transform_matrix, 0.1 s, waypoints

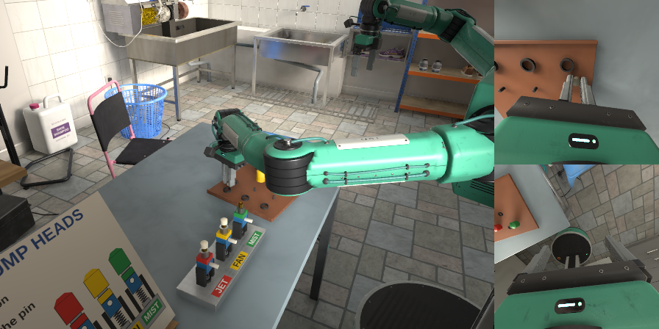R 549 -171 317, 0 0 -100, 0 -100 0, 110. L 696 353 22, 0 0 -100, 100 -7 0, 15. Camera 30 1045 642, 56 -66 -50, -75 -66 3
right matrix: 1.000 -0.001 -0.002 0.549 -0.001 -1.000 -0.001 -0.171 -0.002 0.001 -1.000 0.317; gripper: 0.110
left matrix: 0.067 0.998 -0.004 0.696 0.998 -0.067 -0.003 0.353 -0.003 -0.003 -1.000 0.022; gripper: 0.015

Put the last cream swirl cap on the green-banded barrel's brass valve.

right matrix: 1.000 -0.001 -0.001 0.549 -0.001 -1.000 0.000 -0.171 -0.001 0.000 -1.000 0.317
left matrix: 0.066 0.998 -0.009 0.695 0.998 -0.066 -0.007 0.354 -0.008 -0.008 -1.000 0.034; gripper: 0.012
